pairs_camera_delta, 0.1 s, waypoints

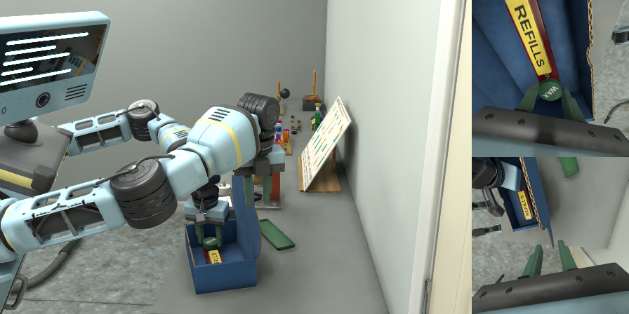R 48 95 1093, 1 92 39, 98 -8 18, 30. L -69 226 1323, 7 87 48, -95 -9 30, 44. Base. Camera 687, -2 -95 -32

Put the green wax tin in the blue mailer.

R: position x=+0 y=+0 z=+0 rotation rx=+0.2 ry=-0.5 rz=+0.3 | L: position x=+0 y=+6 z=+3 rotation rx=-0.5 ry=-0.2 rz=-0.5 grip=-7 | base forward=+0 left=+0 turn_left=+0.0
